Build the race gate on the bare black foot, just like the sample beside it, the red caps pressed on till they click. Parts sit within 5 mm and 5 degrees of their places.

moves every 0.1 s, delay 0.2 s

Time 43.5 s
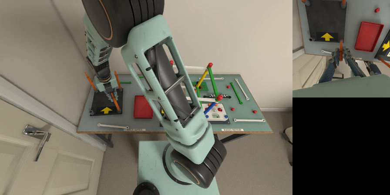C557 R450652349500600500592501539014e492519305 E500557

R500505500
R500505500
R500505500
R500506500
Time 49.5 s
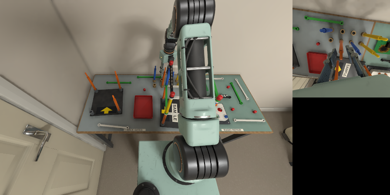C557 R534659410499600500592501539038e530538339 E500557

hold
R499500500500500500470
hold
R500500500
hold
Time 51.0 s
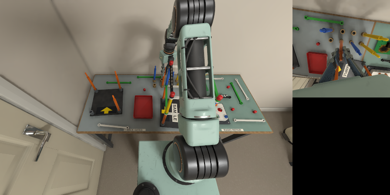C557 R534657409499600500592501539014e530535337 E500557

R482473495
R467472491
R456476487
R451483485
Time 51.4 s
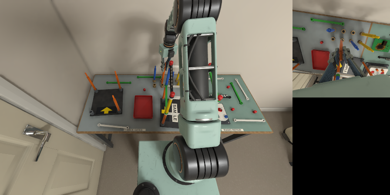C557 R528645408499600500592501539014e526529332 E500557

R449489483
R448492482
R448493481
R448494480499498500500
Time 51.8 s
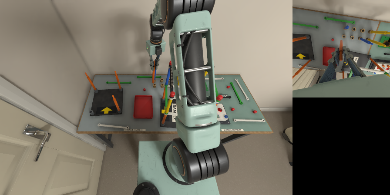C557 R507638401499600500592500539014e517523325 E500557

R450495477499494500500
R451496475500490500500
R452497472500488501500
R453498470499488501500
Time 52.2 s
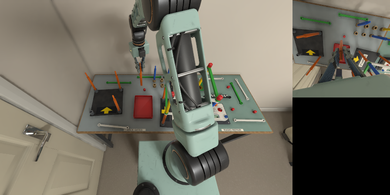C557 R485636391500600499590500544014e508521319 E500557

R453499471499489500500
R453500471500489500500
R452500472500488501500
R452500472500488501500e479503489
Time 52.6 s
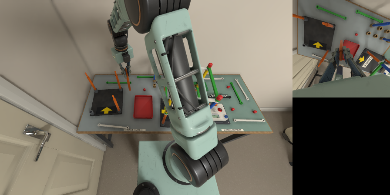C557 R464635379500600499580501559014e501520314 E500557

R452501473500489500500
R451502473500489500500
R450502474500488500500
R450502475500488501500
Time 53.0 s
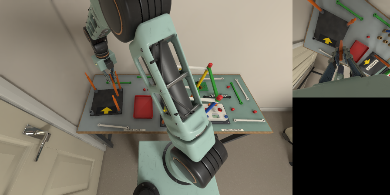C557 R444635367500600499569501572014e492521309 E500557

R451504475500489501500
R452506475500489501500
R452508475500488501500
R453511476500489501500
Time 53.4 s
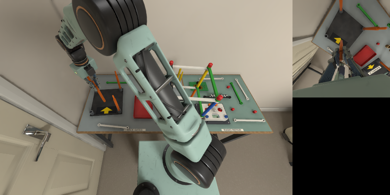C557 R422637355500600499555501583014e482528307 E500557

R461515481500490500500
R472518486500492500500
R484518492500495501500
R494515497500498501500
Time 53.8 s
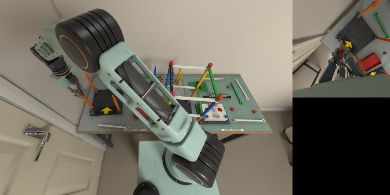C557 R404642346501600499541501591014e472537306 E500557

R499509500500499501500
R500506500
R500503500
R500502500
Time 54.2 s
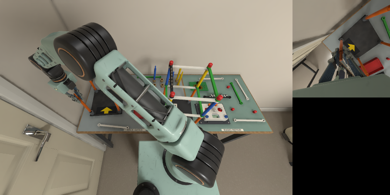C557 R401648344500600499538501593014e470540307 E500557

hold
hold
hold
R500500501
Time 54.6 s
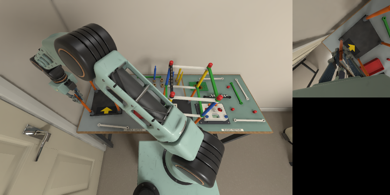C557 R401649344500600499538501593014e470540307 E500557

R500502501
R501504501
R500505501
R500506501
R500506500
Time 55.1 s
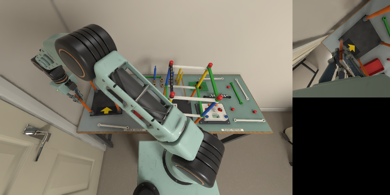C557 R401650345500600499538501593014e470541307 E500557

R500505500
R500505500
R500506500
R500506500
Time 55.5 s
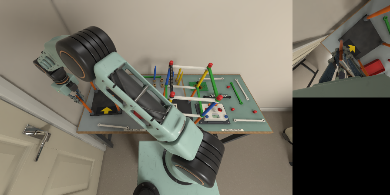C557 R401652345500600499538501593014e469542308 E500557

R500506500
R500505500
R500505500
R500505500
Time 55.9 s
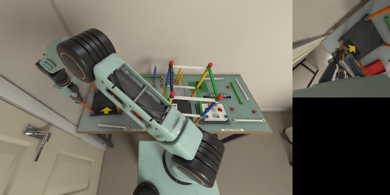C557 R401655345500600499538501593014e469543308 E500557

R500506500
R500506500
R500504500
hold
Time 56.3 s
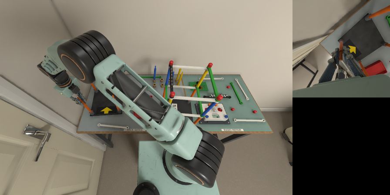C557 R401657345500600499538501593014e468545308 E500557

hold
R500501500500500500521
hold
hold
hold
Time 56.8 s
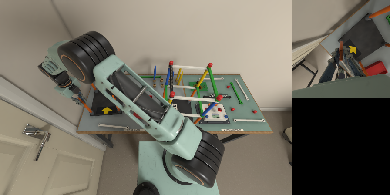C557 R401658345500600499538501593022e468545308 E500557

hold
hold
R500494500
R500485500
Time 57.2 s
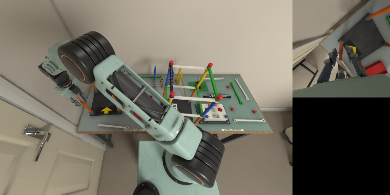C557 R401658345500600499538501593036e468545308 E500557

R502472500500498500500
R505460500500497500500
R513456500500496500500
R522461500500496499500
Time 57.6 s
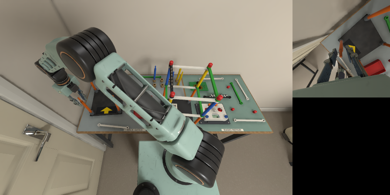C557 R402649345499600499536501593036e472539307 E500557

R530477501500496499500
R535498503500496500500
R536517503499496500500
R535529501499496499500
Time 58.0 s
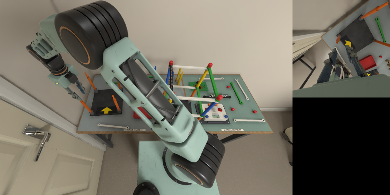C557 R412636345499600500530500595036e481527305 E500557

R532536495500496499500
R529538487500496500500
R526536479500496500500
R524535472500495500500
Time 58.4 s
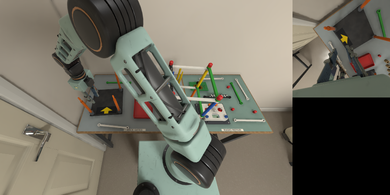C557 R427649344500600499525501597036e485525307 E500557

R521535469500495500500
R519536468500496499500
R517539470500496499500
R514542472500495500500
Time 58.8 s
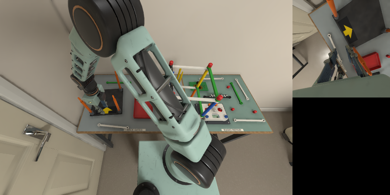C557 R437665332500600499518501598036e483526306 E500557

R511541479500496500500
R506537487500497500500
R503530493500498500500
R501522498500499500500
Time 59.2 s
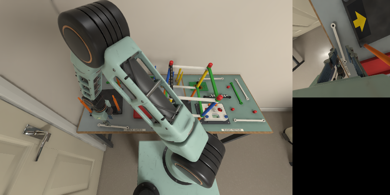C557 R443683322500600500512500599036e475534307 E500557

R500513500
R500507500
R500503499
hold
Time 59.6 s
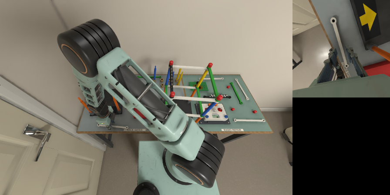C557 R443691321500600500510500599036e472539308 E500557

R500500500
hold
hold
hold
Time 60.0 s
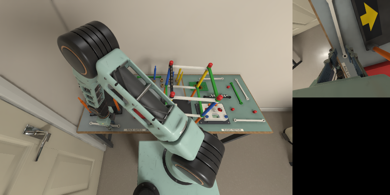C557 R443692321500600500510500599036e472540308 E500557

R497491502500500500496
R493483504
R482482506
R473488507
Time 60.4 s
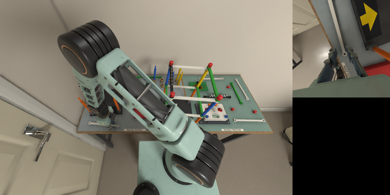C557 R442689321500600500510500599033e473537307 E500557

R473501505
R479513502
R487516501
R493513501
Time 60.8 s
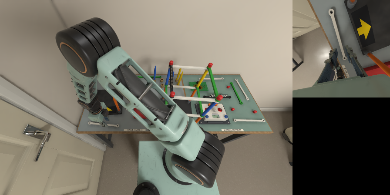C557 R432687323501600499510500599032e470541307 E500557

R497508500
R498504500
hold
hold
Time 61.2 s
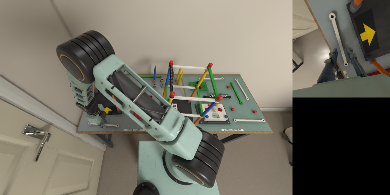C557 R429691323500600500510500599032e468545308 E500557

hold
R499489500e503492496
R495478501e505486494
R483478504e502492495
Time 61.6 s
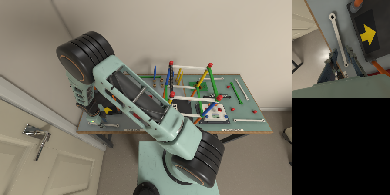C557 R429690323500600500510500599032e468543307 E500557

R474487506e497503498
R483506504e493512501
R499520500e492515503
R509521497e495511503
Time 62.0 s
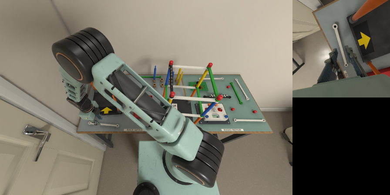C557 R421685325500600499510500599032e468543306 E500557

R511513497e499504502
R510506499e501500501
R506502500e501499501
Re501499501
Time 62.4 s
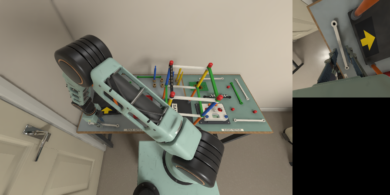C557 R425691324500600500510500599032e466546307 E500557

hold
hold
R500501500
R501504500
R501505500
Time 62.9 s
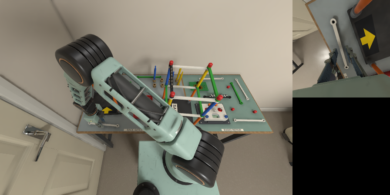C557 R425692324500600500510500599032e467546307 E500557

R501505500
R500505500
R500506500
R500506500
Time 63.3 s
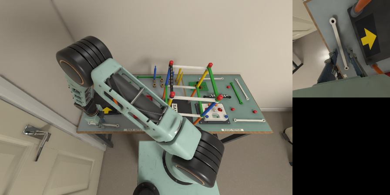C557 R426694324500600500510500599032e466548308 E500557

R500505500
R500504500
hold
hold
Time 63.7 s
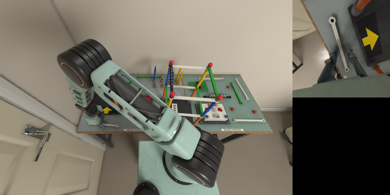C557 R426696324500600500510500599032e465549308 E500557

hold
R500500500500500500468
hold
hold
hold
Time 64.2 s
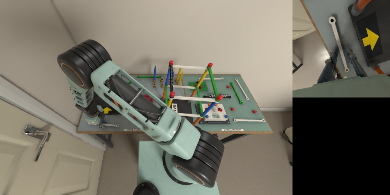C557 R426696324500600500510500599020e465550308 E500557

hold
hold
hold
hold
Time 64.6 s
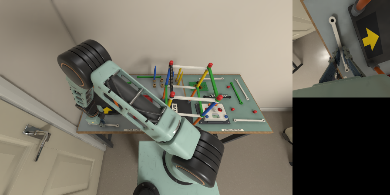C557 R426696324500600500510500599011e465550308 E500557

R499489500
R498477500500502500500
R493464501500508500500
R487456501499514500500
R481450502499517499500
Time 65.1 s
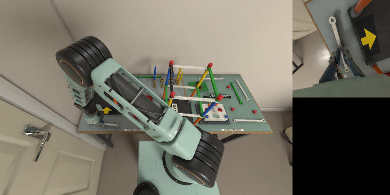C557 R425690324500600500513500599011e468543306 E500557

R478450503500518499500
R476450504500518500500
R476450505500518500500
R477449506500519500500
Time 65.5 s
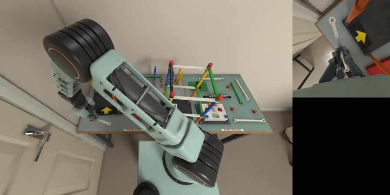C557 R417668325500600499538501593011e471533300 E500557

R479450507500519500500
R481449509500518500500
R483449511500518500500
R484450514500518500500
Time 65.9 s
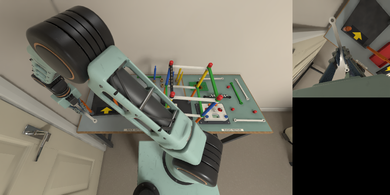C557 R407646328500600499562501578011e473528295 E500557

R486454517500518500500
R489461521500516500500
R491468525500514500500
R494480530500513500500
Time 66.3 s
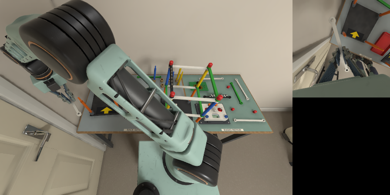C557 R400625334500600499581501559011e473528295 E500557

R496490534500513500500
R498501539500514500500
R500511541500514500500
R502522542500516500500
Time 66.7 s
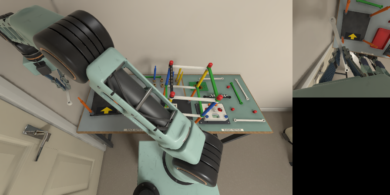C557 R398617348500600498591501542011e470536302 E500557

R503530540501517500500
R502533531501515500500
R501531520501512501500
R501524511501508501500
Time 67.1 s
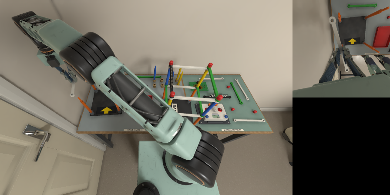C557 R399627365500600498598500519011e467552312 E500557

R500516504501504500500
R500510501
R499506500
hold
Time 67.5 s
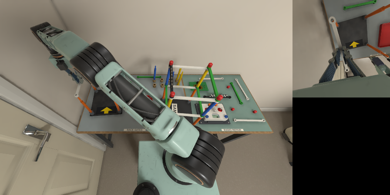C557 R399636369500600499600500508011e466556314 E500557

R500501499
hold
hold
R500500500
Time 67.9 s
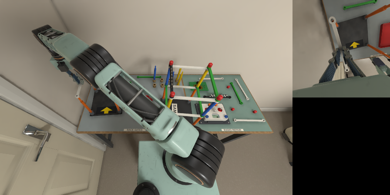C557 R399637369500600499600500508011e466556314 E500557

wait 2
R500502500
R500504500
R500505500
R500505500
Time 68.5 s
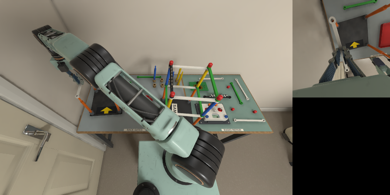C557 R399638369500600499600500508011e466557314 E500557

R500506500
R499506500
R499505500
R500505500
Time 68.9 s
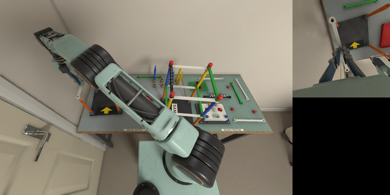C557 R399640369500600499600500508011e466558314 E500557

R500505500
R500506500
R500506500
R500505500
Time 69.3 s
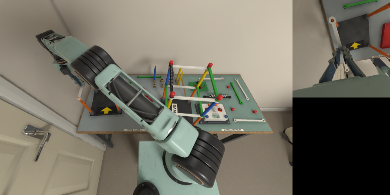C557 R399643369500600499600500508011e465558314 E500557

R500505500
R500505500
R500505500
R500505500
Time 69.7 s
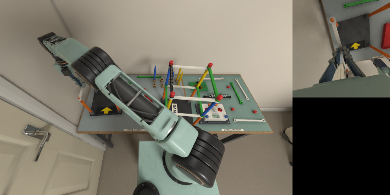C557 R399645369500600499600500508011e465559314 E500557

R500506500
R500506500
R500506500
R500506500
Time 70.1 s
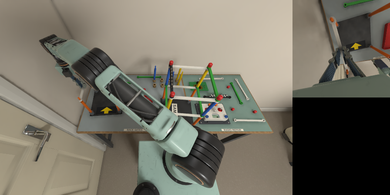C557 R399648369500600499600500508011e465560315 E500557

R500506500
R500505500
hold
hold
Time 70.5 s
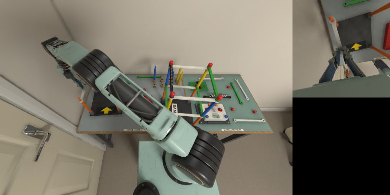C557 R399650369500600499600500508011e465561315 E500557

R500501500500500500521
hold
hold
hold
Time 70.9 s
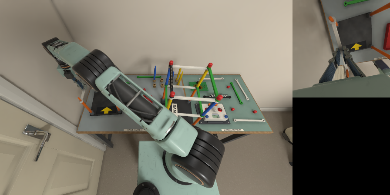C557 R399650369500600499600500508015e465561315 E500557

hold
hold
R501496500
R501488501
R506480504
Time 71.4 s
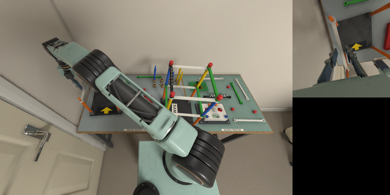C557 R399650369500600499600500508032e465561315 E500557

R515475508
R524476513
R531481516e514475502
R531488516e514479502
